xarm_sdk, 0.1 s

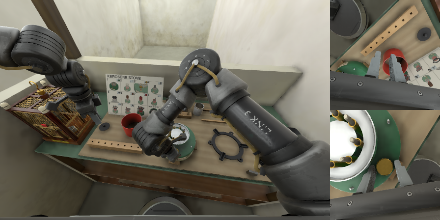R 379 -50 95, 24 -35 -90, -82 -57 0, 41. L 438 291 284, 0 0 -100, 87 49 -1, 20. Base. Head 0 45. Camera 131 0 651, 70 0 -71, 0 -100 0
right.set_servo_cartesian([379.2, -50.3, 95.1, 179.9, -25.2, -55.2])
right.set_gripper_position(317)
left.set_servo_cartesian([438.4, 290.8, 284.4, -179.7, 0.0, 119.1])
left.set_gripper_position(151)
base.move(0.0, 0.0, 0.0)
head.move(-0.1, 45.2)

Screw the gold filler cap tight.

right.set_servo_cartesian([378.8, -50.5, 95.1, 179.8, -25.2, -49.2])
left.set_servo_cartesian([438.4, 290.7, 284.4, -179.7, 0.0, 119.1])
